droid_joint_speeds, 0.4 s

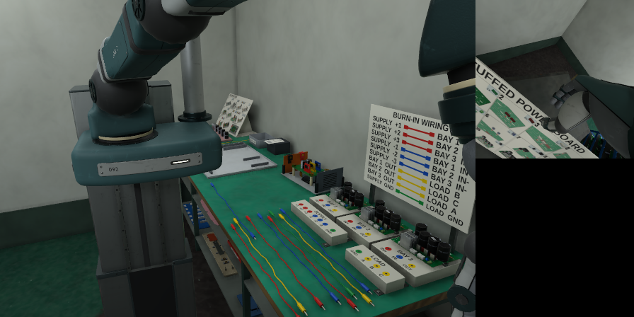R joints -18 60 35 65 -1, 740 233 1346, -27 -9 -96, 91 30 -28, 33, tips 15 22 124, 21 70 125, 5 71 125. Torso joints 946. Base. Camera 852 40 1527, -91 25 -33, 27 96 -3

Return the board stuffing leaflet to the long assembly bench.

[0.00, -0.18, 0.53, -0.36, -0.02, 0.76, 0.002, 0.020, -0.005, 0.001, -0.014, -0.003, -0.001, -0.005, -0.002, 0.000, 0.000, 0.000, 0.000]
